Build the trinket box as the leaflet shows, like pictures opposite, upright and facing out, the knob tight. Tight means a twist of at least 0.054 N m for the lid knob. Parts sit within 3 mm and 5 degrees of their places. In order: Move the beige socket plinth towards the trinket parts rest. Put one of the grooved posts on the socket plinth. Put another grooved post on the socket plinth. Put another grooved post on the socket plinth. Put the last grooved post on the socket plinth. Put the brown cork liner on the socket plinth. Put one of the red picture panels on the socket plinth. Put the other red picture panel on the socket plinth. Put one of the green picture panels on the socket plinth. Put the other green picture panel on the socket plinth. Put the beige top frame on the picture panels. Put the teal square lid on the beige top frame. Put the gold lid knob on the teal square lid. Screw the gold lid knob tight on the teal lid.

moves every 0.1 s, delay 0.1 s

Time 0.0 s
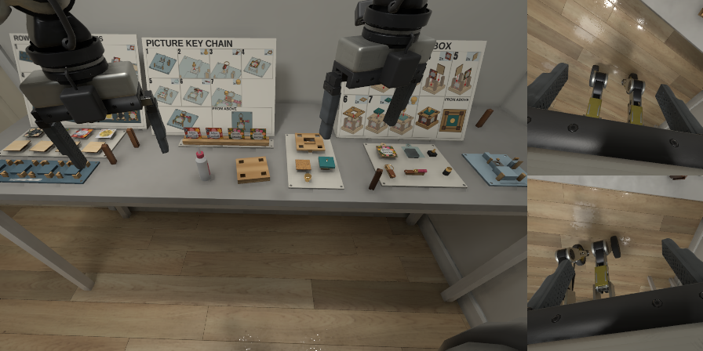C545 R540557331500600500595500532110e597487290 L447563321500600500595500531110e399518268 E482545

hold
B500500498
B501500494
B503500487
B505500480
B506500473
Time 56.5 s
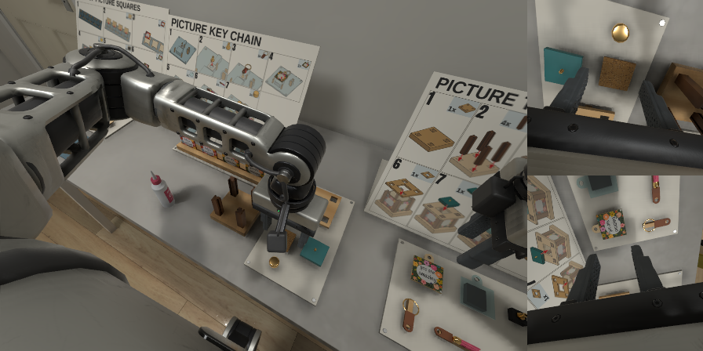C550 R575586285499600500452500413040e623545233 L512610302500600500413500549064e445546329 E525550

hold
L499506500
L499511500
L499512501
L500510500
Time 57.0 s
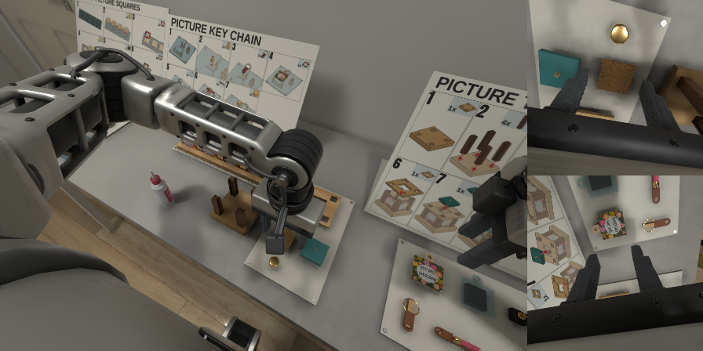C550 R575585285499600500452500413040e623545233 L511613302500600500413500549064e445548328 E525550

L500506500
hold
hold
L500500500500500500475
hold
hold
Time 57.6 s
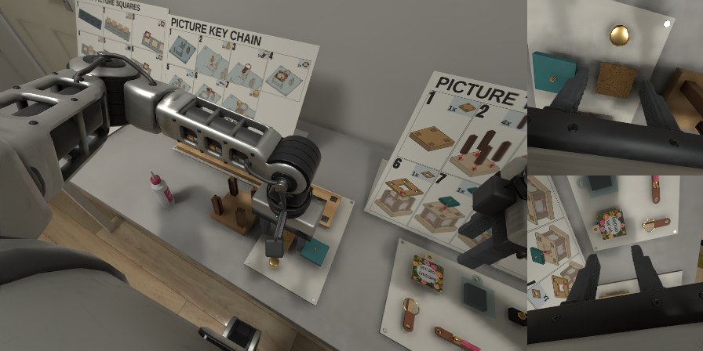C550 R575585285499600500452500413040e623545233 L511615302500600500413500549042e445549328 E525550

L500500500500500500496
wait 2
L500499500
L500492500
L499482501
L496470504
L491463507
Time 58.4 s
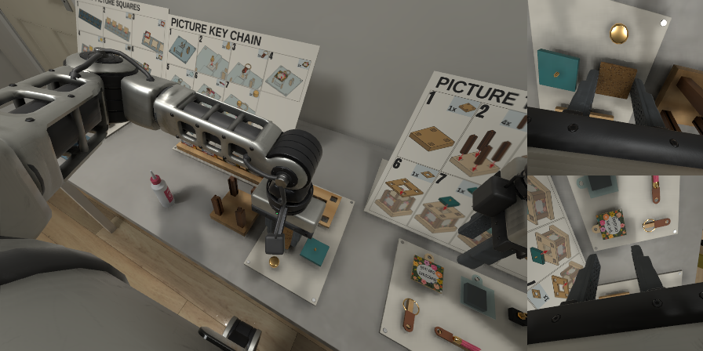C550 R575585285499600500452500413040e623545233 L511611302500600500413500549041e444547328 E525550

L479467516
L467477524
L461488529e452487487
L461495529e455490484
L468500524e464494485
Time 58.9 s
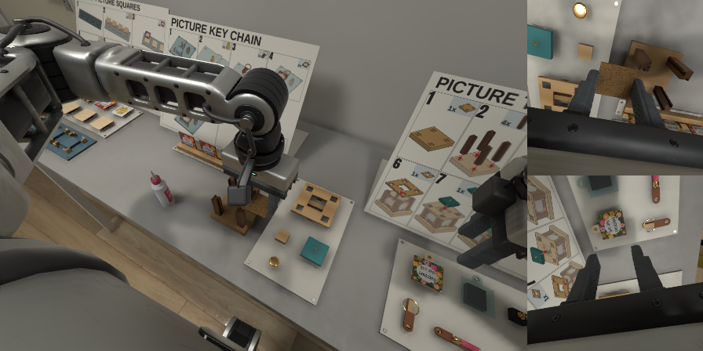C550 R575586285499600500452500413040e623545233 L498597312500600500413500549041e427538325 E525550

L477504517
L487507509
L495510503
L499507501
hold
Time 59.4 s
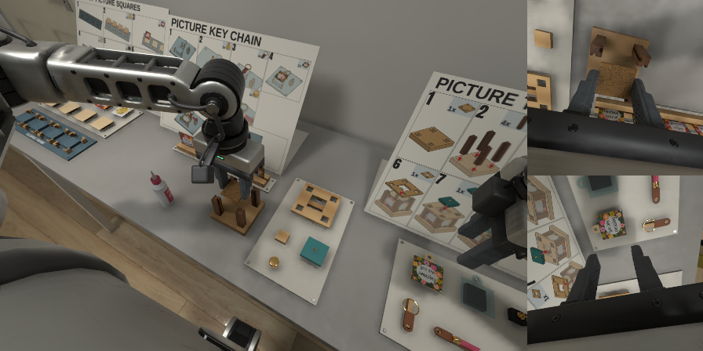C550 R575586285499600500452500413040e623545233 L487600320500600500413500549041e415538320 E525550

L500500500
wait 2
L500502500
L501504500
L501508500
L500512500
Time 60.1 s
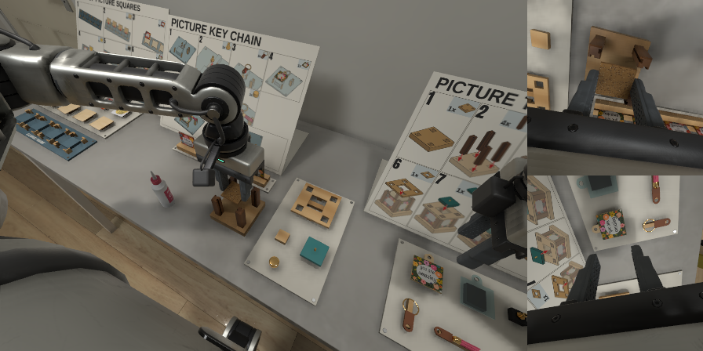C550 R575586285499600500452500413040e623545233 L487600320500600500413500549041e416538320 E525550

L500515500
L500517500
L500517500
L500517500
L500515500
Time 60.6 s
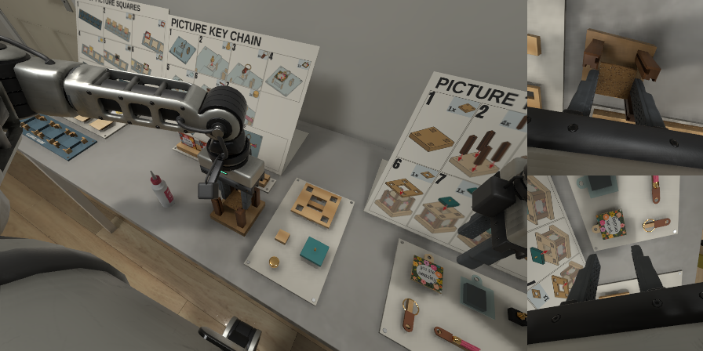C550 R575586285499600500452500413040e623545233 L487609320500600500413500549041e416541320 E525550

L500513500
L500510500
L500507500
L500503500
hold
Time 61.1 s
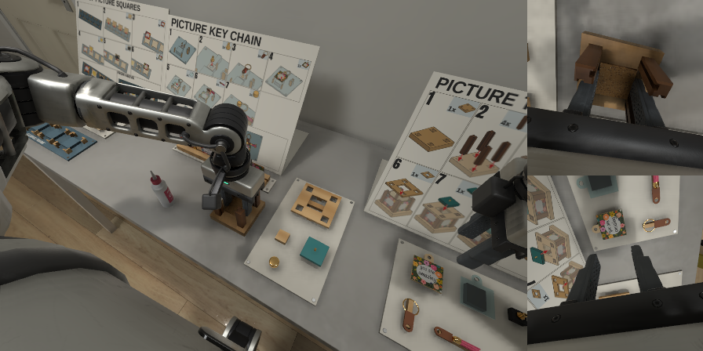C550 R575586285499600500452500413040e623545233 L487615320500600500413500549041e417544320 E525550

hold
L500500500500500500519
hold
hold
hold
L500496500
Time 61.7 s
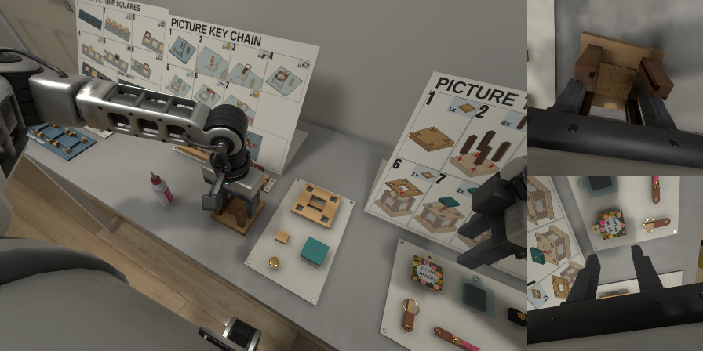C550 R575586285499600500452500413040e623545233 L487615320500600500413500549060e417544320 E525550

L500487500
L500476500
L500468501
L496467505500495500500e492484498
L489473514500486500500e489484495
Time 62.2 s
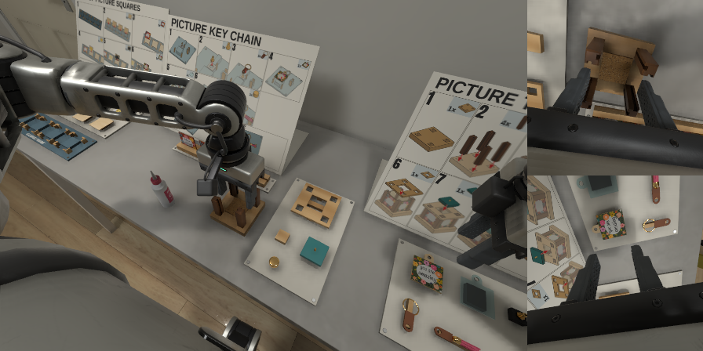C550 R575586285499600500452500413040e623545233 L487604320500600500412500548060e416541320 E525550

L482482525500476500500
L475491534499468500500
L470495539499465500500
L469498540500464500500
L470498540501464500500
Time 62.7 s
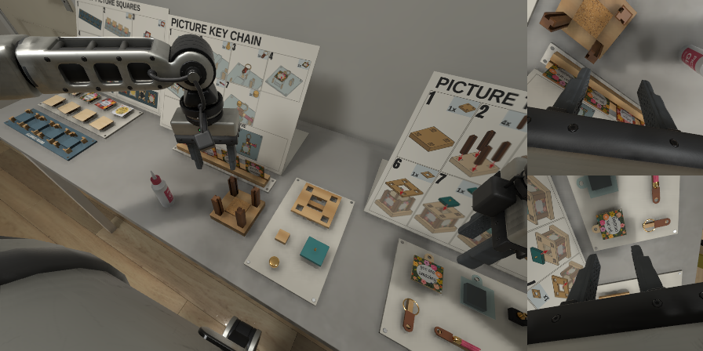C550 R575585285499600500452500413040e623545233 L473596339500600499401500490060e406535313 E525550

L470499540501464501500
L469499540500464501500
L469499540500464500500
L470500539501466500500
L473502537501468500500
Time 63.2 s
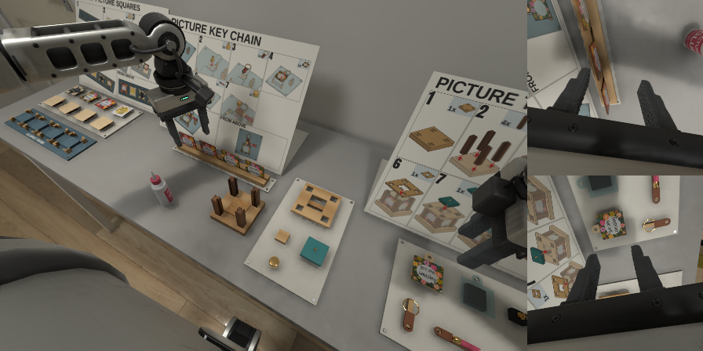C550 R575586285499600500452500413040e623545233 L458596358500600499425500434060e403535311 E525550

L479505529500474500500e505497505
L488509516500484501500e504499503
L496509506501493501500
L500506501501498500500
hold
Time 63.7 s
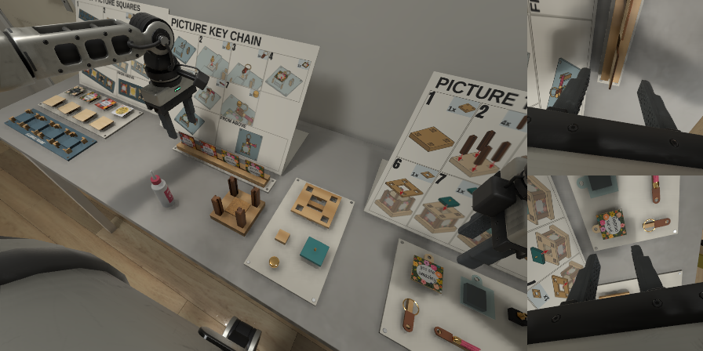C550 R575586285499600500452500413040e623545233 L450599369500600500451500413060e405535313 E525550

hold
L500505500500500500468
L500511501
L500516501
L500517501
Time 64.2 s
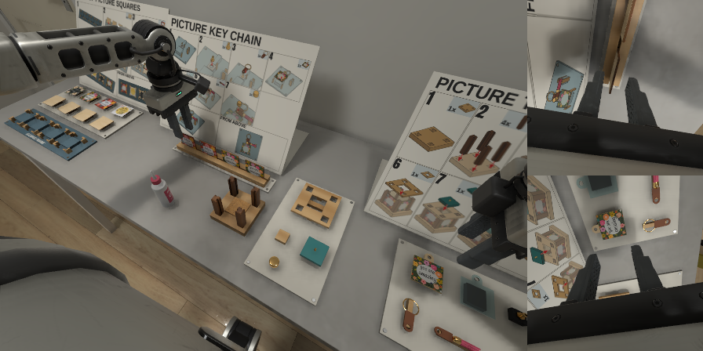C550 R575586285499600500452500413040e623545233 L450604369500600500452500413028e405537313 E525550

L501514500
L501510500
L500505500
hold
L500500500
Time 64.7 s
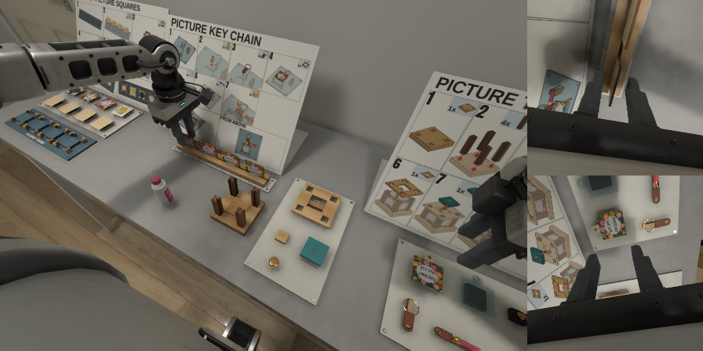C550 R575586285499600500452500413040e623545233 L450608369500600500451500413028e406538314 E525550

hold
L500500500500500500472
hold
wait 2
L500499500
L500491500
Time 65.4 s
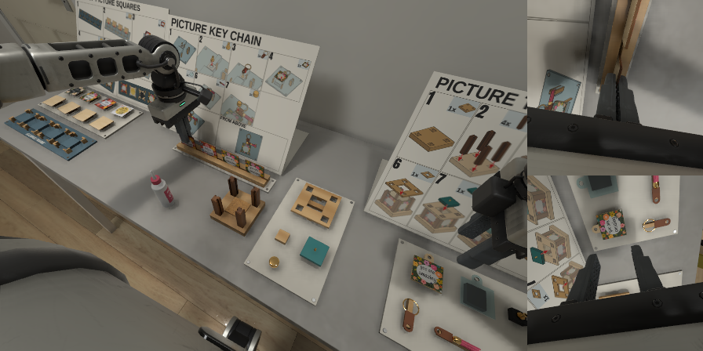C550 R575586285499600500452500413040e623545233 L450608369500600500451500413002e406538314 E525550

L500483500500501500500
L500478499500506500500
L500478496500513500500
L502481489499523500500
L504485482499532500500
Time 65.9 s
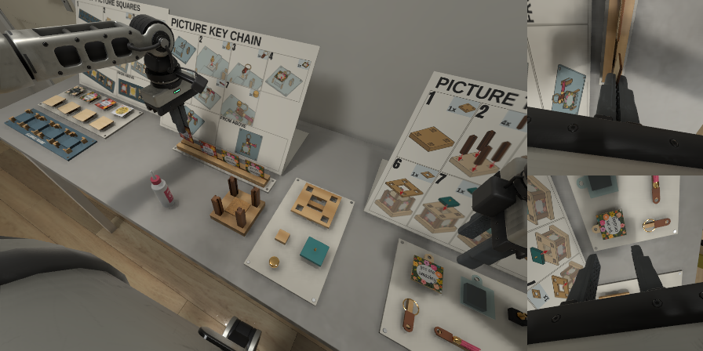C550 R575586285499600500452500413040e623545233 L450599368500600500439500420002e405536313 E525550

L507489478499536499500
L510492476499536499500
L513494476499536500500
L514495477499536500500
L515495478498536500500e499496500
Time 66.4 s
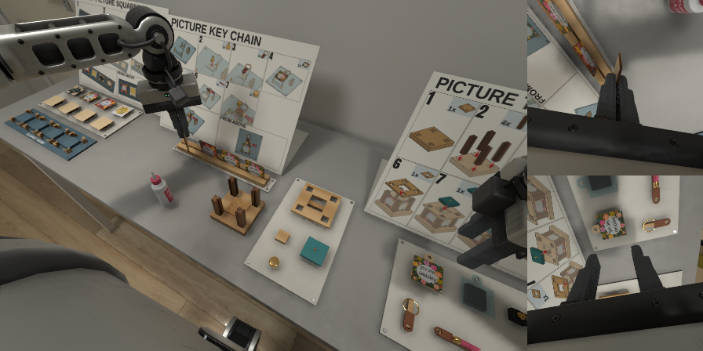C550 R575586285499600500452500413040e623545233 L455593356500600498403500476002e401535309 E525550

L515496478498536500500e502496502
L516496478499536500500
L517496479499537500500
L518496480499537500500
L518497480499536500500
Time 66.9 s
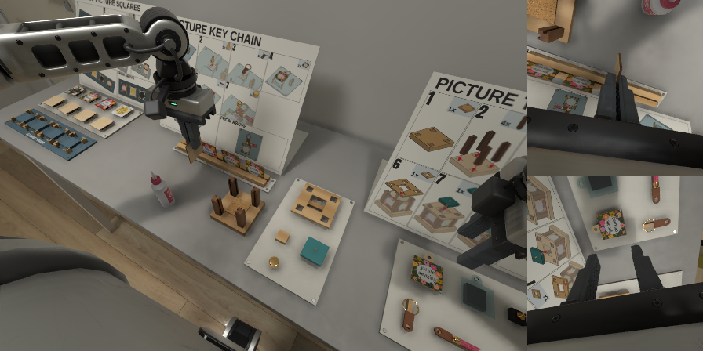C550 R575586285499600500452500413040e623545233 L465591343498600497414500550002e403534311 E525550

L518497481499536501500
L519497482499536501500
L520497482499536501500e513496511
L520497483499536501500
L521497484499536501500
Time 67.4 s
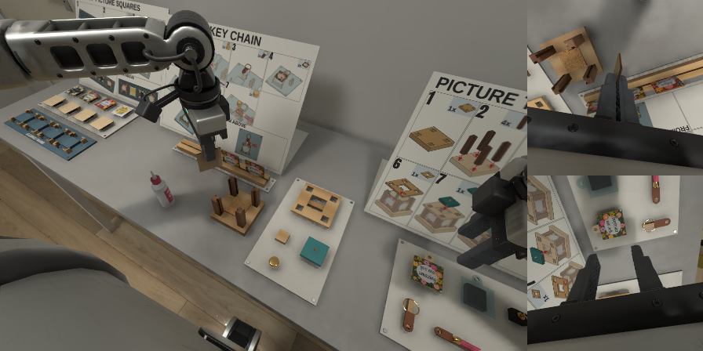C550 R575585285499600500452500413040e623545233 L475589334494600498459500591002e407533315 E525550

L522498485499536501500
L523498487500536500500
L523499489500536500500
L522501493500532501500
L519503497500527501500
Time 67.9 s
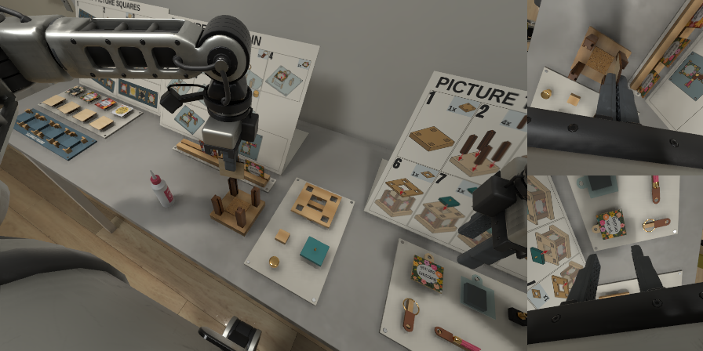C550 R575585285500600500452500413040e623545233 L487588327492600502526500597002e418533322 E525550

L512506500500519500500
L505508501500511499500
hold
L500502501
hold
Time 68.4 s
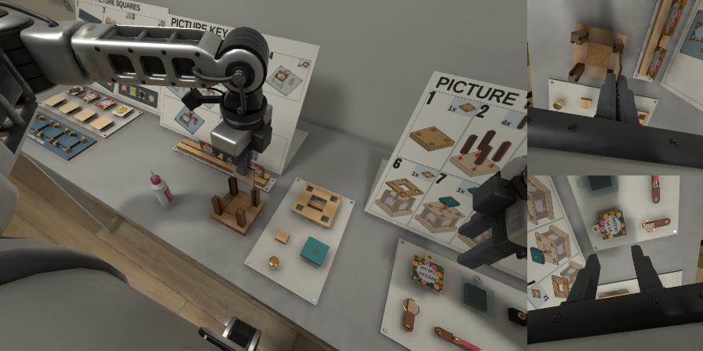C550 R575585285499600500452500413040e623545233 L491591327493600504549500587002e423534324 E525550

L500500500500500501500
hold
hold
hold
L499502500
L500503500
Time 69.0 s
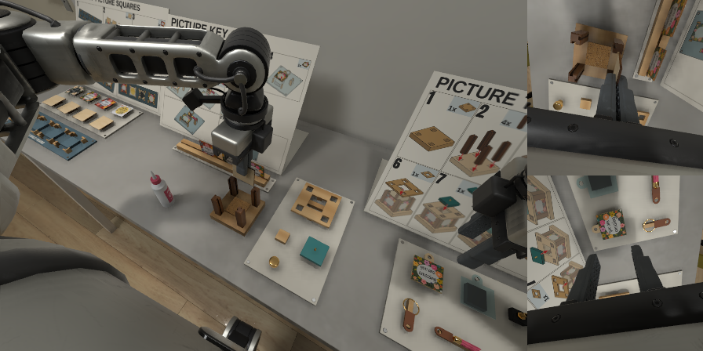C550 R575585285499600500452500413040e623545233 L492591327492600504549500587002e424534324 E525550

L500504500
L500503500
L501503500
L501503499
L500503500500500498500
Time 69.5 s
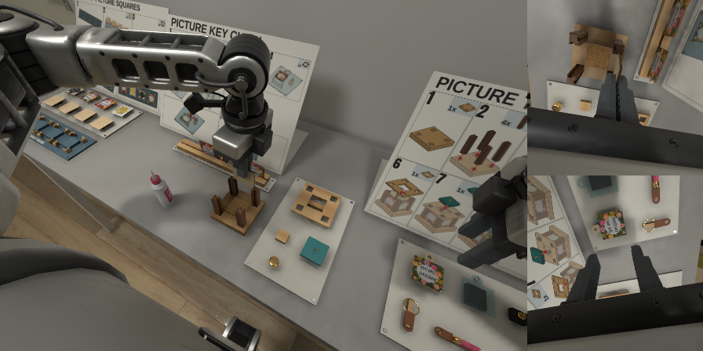C550 R575585285499600500452500413040e623545233 L492593327492600504549500587002e424535324 E525550

L499504500499500497500
L499505501498500497500
L499505501498500497500
L499505501498500497500
L499506500499500497500
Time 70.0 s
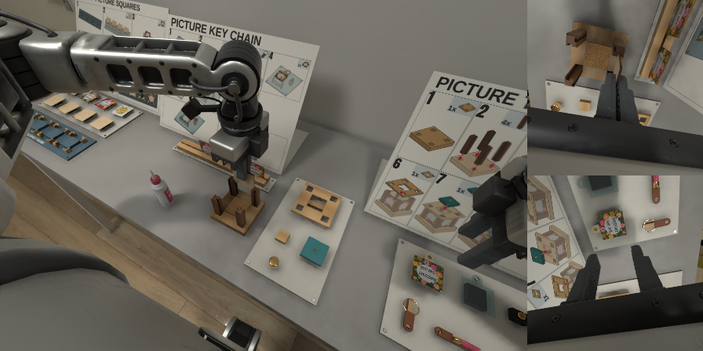C550 R575585285499600500452500413040e623545233 L491595327497600501549500587002e421536323 E525550

L500506500499500498500
L500506500
L500506500
L500505500
L500505500
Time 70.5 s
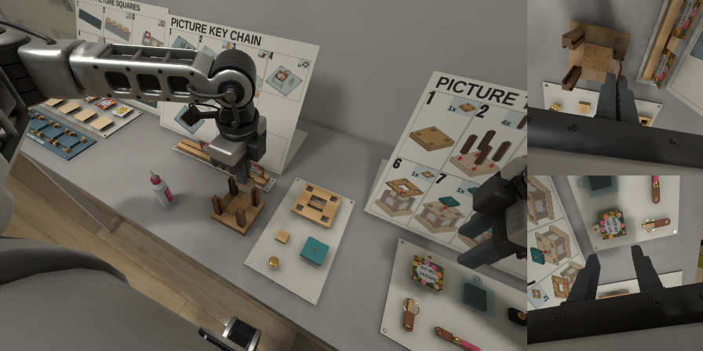C550 R575585285499600500452500413040e623545233 L491599327500600500549500587002e419538322 E525550

L500506500
L500506500
L500505500
L500505500
L500506500
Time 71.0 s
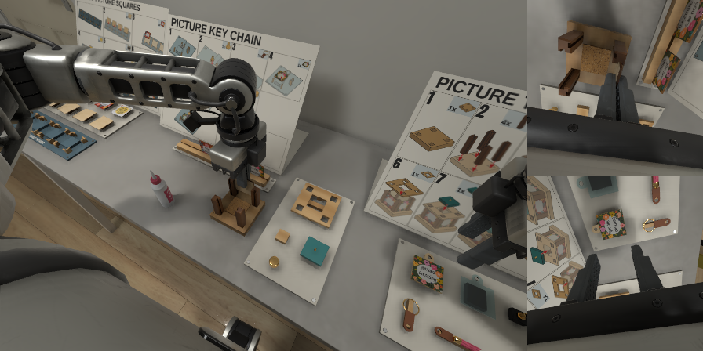C550 R575585285499600500452500413040e623545233 L491602327500600500549500587002e420539322 E525550

L500506500e499499500
L500505500e499499500
L500505500
L500506500
L500506500
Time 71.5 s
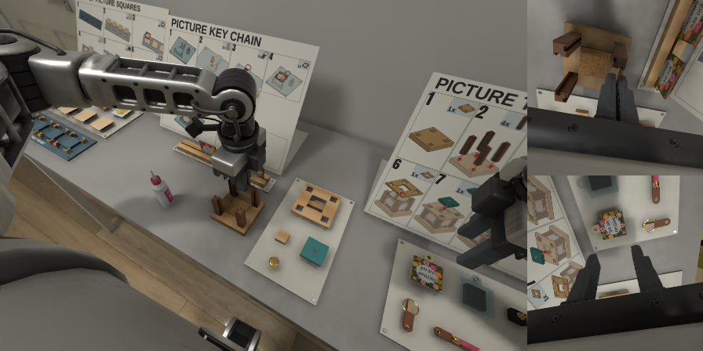C550 R575586285499600500452500413040e623545233 L491605327500600500549500587002e420540322 E525550

L500506500
L500505500
L500503500
hold
hold
L500501500500500500526
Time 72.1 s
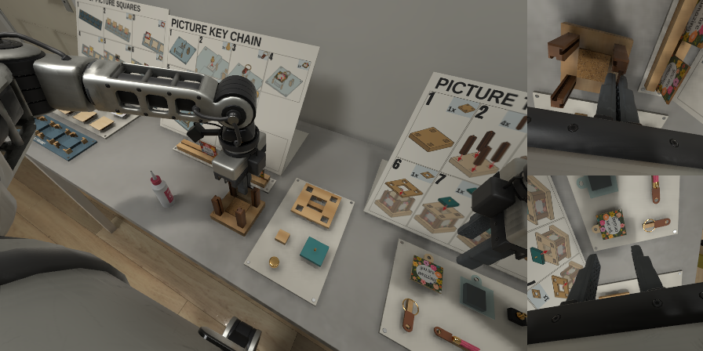C550 R575586285499600500452500413040e623545233 L491607327500600500549500587002e420541322 E525550

hold
hold
hold
L500496500
L500488500
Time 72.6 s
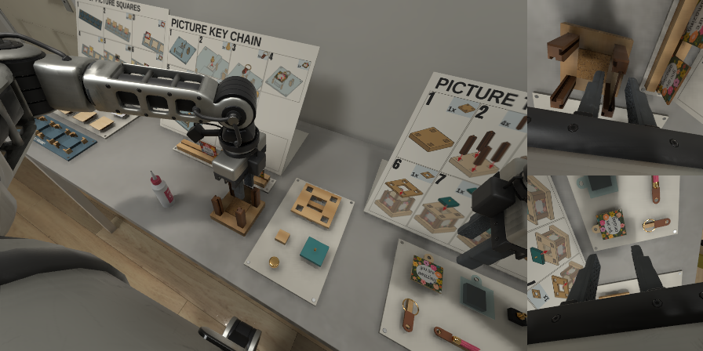C550 R575586285499600500452500413040e623545233 L491608327500600500549500587028e420541322 E525550

L498480503
L491477512
L483479523
L474487534
L468494542
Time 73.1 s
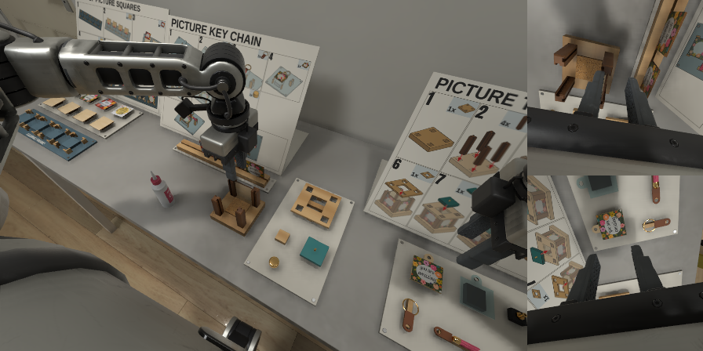C550 R575586285499600500452500413040e623545233 L486597334500600500549500587028e416537321 E525550

L466497544
L467498543
L469500541
L474504534500499500500
L484509520e498498499
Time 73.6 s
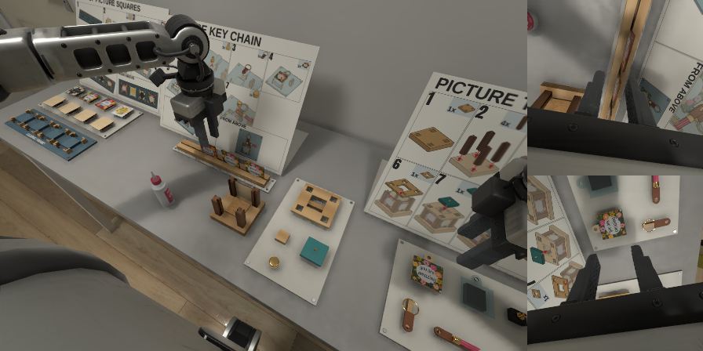C550 R575586285499600500452500413040e623545233 L468596357500600500549500587028e409536316 E525550

L494511509501500500500
L499506503
hold
hold
L500506500
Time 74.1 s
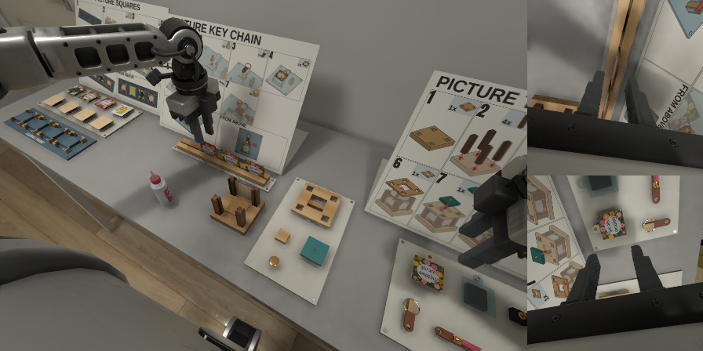C550 R575585285499600500452500413040e623545233 L465599361500600500549500587028e409535316 E525550

L500512500
L500516500
L501517500
L501514500
L501510501
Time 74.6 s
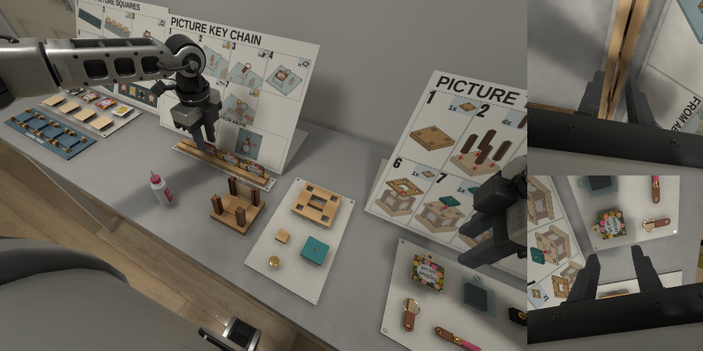C550 R575585285499600500452500413040e623545233 L465607361500600500548500587028e410538316 E525550

L500506500
hold
hold
hold
L500499500500500500472
hold
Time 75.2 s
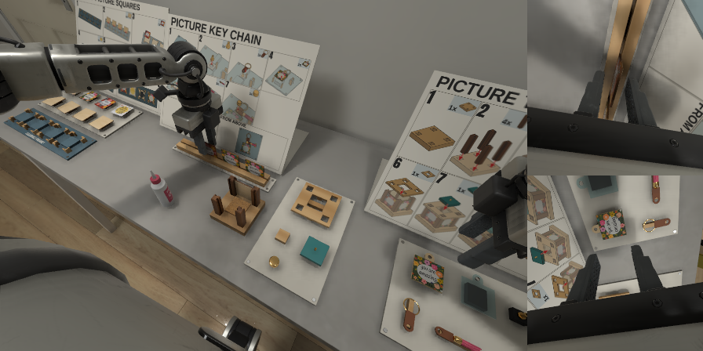C550 R575585285499600500452500413040e623545233 L465608361500600500548500587025e410538317 E525550

hold
hold
L500496500
L500487500
L500478500
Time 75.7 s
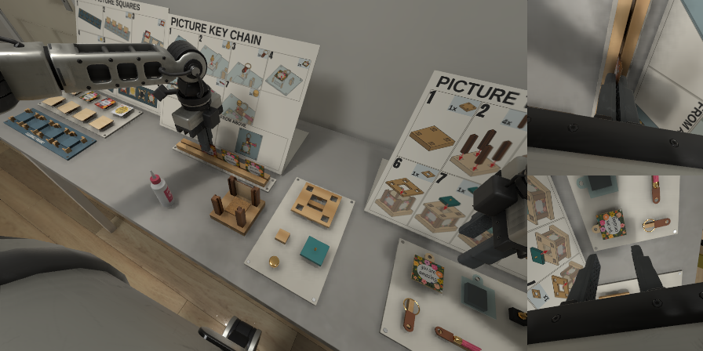C550 R575585285499600500452500413040e623545233 L465607361500600500549500587002e410538316 E525550

L500472500
L503469491500500501500
L509469476500500502500
L514475463501500502500
L517485455501500502500
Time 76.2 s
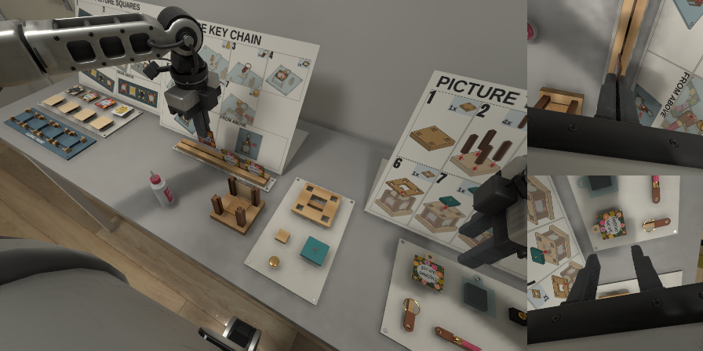C550 R575585285499600500452500413040e623545233 L467592356499600501549500587002e408534315 E525550

L518492451501500502500
L520496449500500502500
L520498448500500502500
L519500449500500502500e514497510
L517502455500501502500
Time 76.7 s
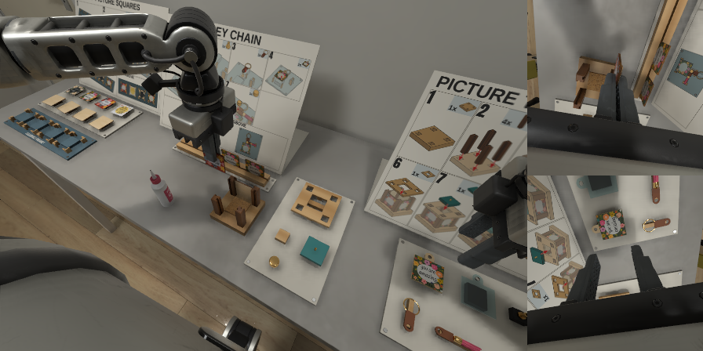C550 R575585285499600500452500413040e623545233 L477587330495600504549499587002e409533316 E525550

L514503465
L509506477500500501500
L504509488
L501509496
L500505499
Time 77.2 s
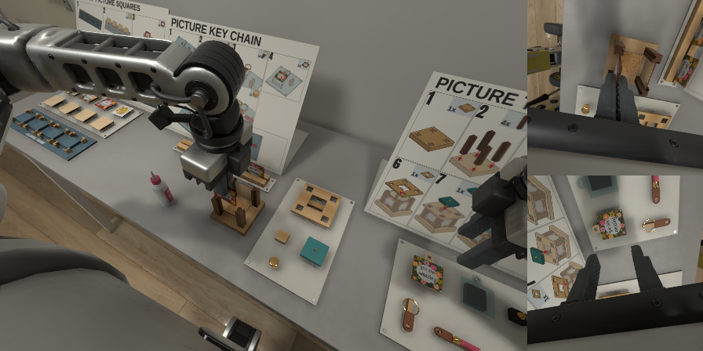C550 R575586285499600500452500413040e623545233 L483590313492600505549500587002e416534321 E525550

hold
hold
hold
L501501501
L501503501
L500504500
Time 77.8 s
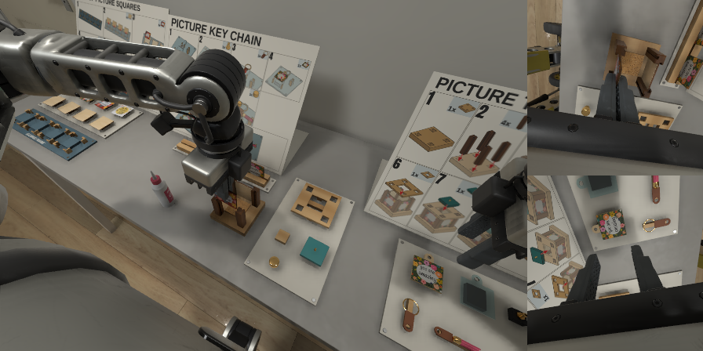C550 R575586285499600500452500413040e623545233 L484592313492600504549500587002e416534321 E525550

L500503500
L501503500
L501503499
L500503499499500498500
L499504500498500497500
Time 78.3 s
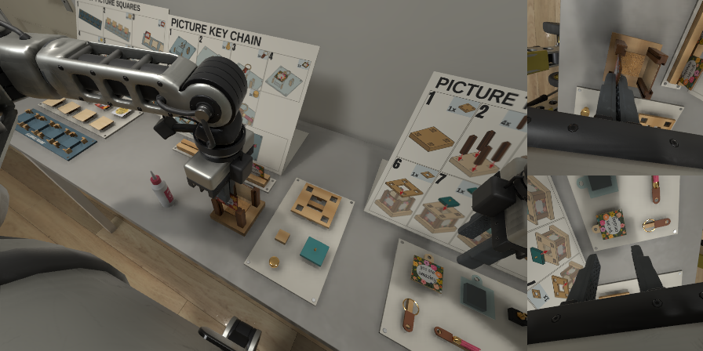C550 R575586285499600500452500413040e623545233 L484594313493600504549500587002e417535321 E525550

L499505501498500497500
L499506501498500497500
L499505501498500497500
L499505501499500497500
L499506500499500498500
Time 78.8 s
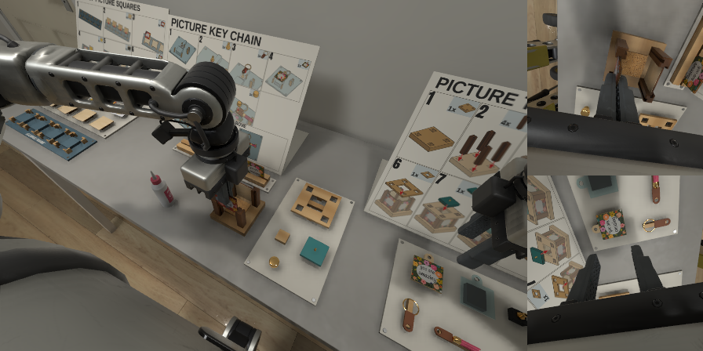C550 R575586285499600500452500413040e623545233 L483596313499600501549500587002e413536319 E525550

L500506500
L500505500
L500505500
L500506500
L500506500
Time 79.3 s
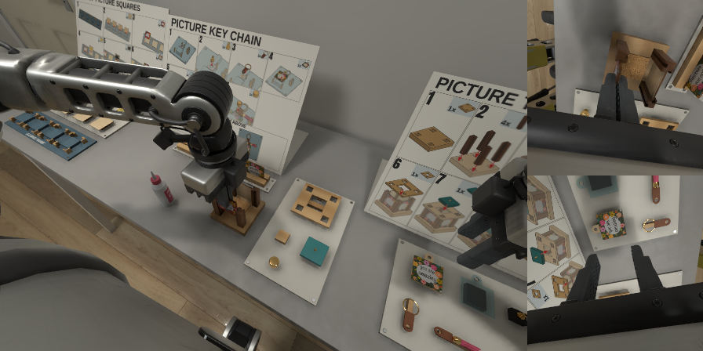C550 R575586285499600500452500413040e623545233 L483600313500600500549500587002e412538318 E525550

L500505500
L500505500
L500506500
L500506500
L500506500
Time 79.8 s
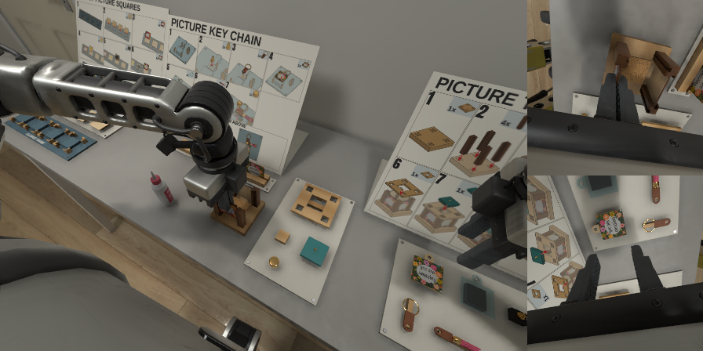C550 R575586285499600500452500413040e623545233 L483603313500600500549500587002e412539318 E525550

L500505500
L500505500
L500506500
L500506500
L500505500
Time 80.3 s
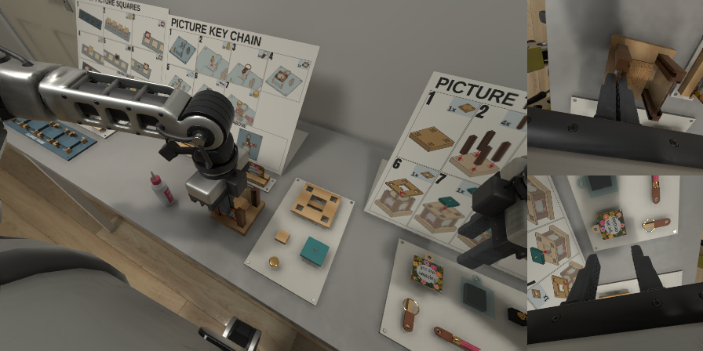C550 R575586285499600500452500413040e623545233 L483606313500600500549500587002e412541318 E525550

L500505500
L500504500
hold
hold
L500500500
hold
hold
hold
L500500500500500500526
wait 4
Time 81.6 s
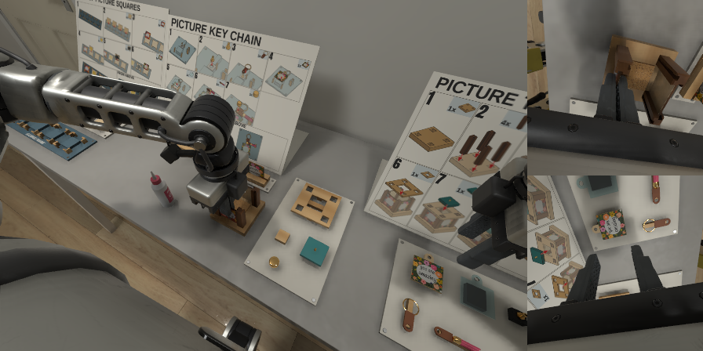C550 R575586285499600500452500413040e623545233 L483607313500600500549500587002e412541318 E525550

hold
hold
hold
L500499500
L500493500
L501486501
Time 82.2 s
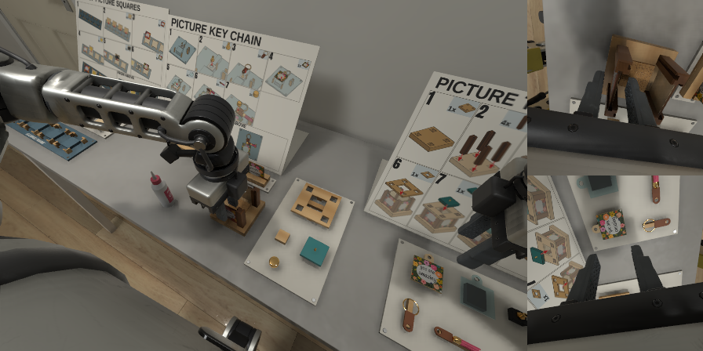C550 R575586285499600500452500413040e623545233 L483607313500600500549500587028e412541318 E525550

L502479505
L505476512
L511482527
L517491539
L519496544
